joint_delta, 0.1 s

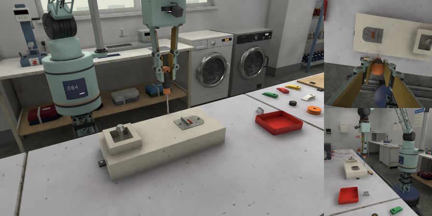R joints -21 37 95 0 48 21, 786 290 224, 0 0 -100, 0 -100 0, 31. Torso joints 146. Camera 1455 -29 461, -82 36 -45, 43 90 -5

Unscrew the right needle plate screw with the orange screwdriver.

R500501498500503499470
